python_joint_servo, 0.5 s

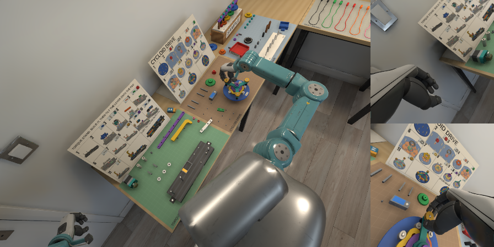R joints 125 103 -107 98 76 -60 16, 441 -607 92, -1 0 -100, 95 -31 -1, 17, tips 15 31 124, 24 63 125, 6 62 125. L joints 119 67 -100 104 84 -59 23, 571 318 143, -1 0 -100, -95 30 1, 16, tips 15 -31 125, 24 -63 126, 7 -63 126. Torso joints 209. Base. Camera 156 47 916, 36 -33 -87, -83 -55 -13
right.servo_j([2.184, 1.795, -1.869, 1.713, 1.332, -1.050, 0.274])
right.gripper.move(0.017)
right.move_thumb(0.015, 0.031, 0.124)
right.move_index(0.024, 0.063, 0.125)
right.move_middle(0.006, 0.062, 0.125)
left.servo_j([2.075, 1.169, -1.752, 1.818, 1.464, -1.023, 0.398])
left.gripper.move(0.016)
left.move_thumb(0.015, -0.031, 0.125)
left.move_index(0.024, -0.063, 0.126)
left.move_middle(0.007, -0.063, 0.126)
torso.move(0.209)
base.move(0.000, 0.000, 0.000)

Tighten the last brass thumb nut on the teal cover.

right.servo_j([2.054, 1.554, -1.834, 1.772, 0.938, -1.596, 1.601])
right.gripper.move(0.002)
right.move_thumb(0.016, 0.042, 0.121)
right.move_index(0.023, 0.057, 0.123)
right.move_middle(0.006, 0.055, 0.122)
left.servo_j([2.075, 1.169, -1.752, 1.819, 1.463, -1.024, 0.400])
